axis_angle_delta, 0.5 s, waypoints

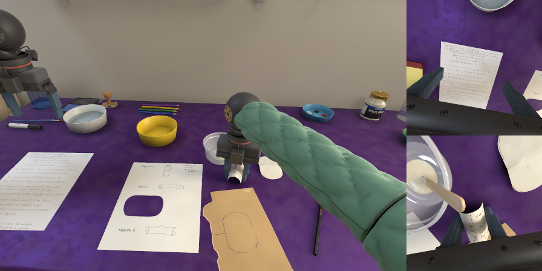R 752 -555 12, 0 0 -100, -20 -98 0, 39. L 790 -2 169, 0 0 -100, 0 -100 0, 110. Camera 267 -491 479, 82 5 -57, 7 -100 1

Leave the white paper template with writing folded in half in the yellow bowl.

right position: 0.0 0.0 -0.1; rotation: 0.16 0.36 0.92 0.2; gripper: 1.9
left position: 0.0 0.0 0.0; rotation: -0.71 -0.70 0.00 0.1
